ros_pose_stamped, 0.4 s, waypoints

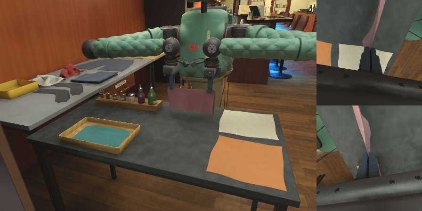R 539 -72 156, 0 -1 -100, 100 -5 0, 2. L 547 128 155, 0 0 -100, -100 4 0, 2. Base. Camera 1555 257 525, -85 -34 -41, -36 93 -5
right_pose: {position: {x: 0.5394, y: -0.0716, z: 0.1557}, orientation: {x: 0.725, y: 0.689, z: -0.003, w: 0.001}}
right_gripper: {position: 0.0020}
left_pose: {position: {x: 0.5468, y: 0.1276, z: 0.1552}, orientation: {x: 0.693, y: -0.721, z: 0.002, w: 0.001}}
left_gripper: {position: 0.0018}
base: {forward: 0.0000, left: 0.0000, turn_left: 0.000}

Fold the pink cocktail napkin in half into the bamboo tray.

right_pose: {position: {x: 0.5691, y: -0.0970, z: 0.1808}, orientation: {x: 0.725, y: 0.689, z: 0.010, w: 0.011}}
right_gripper: {position: 0.0000}
left_pose: {position: {x: 0.5764, y: 0.1024, z: 0.1796}, orientation: {x: 0.693, y: -0.721, z: 0.010, w: -0.011}}
left_gripper: {position: 0.0000}
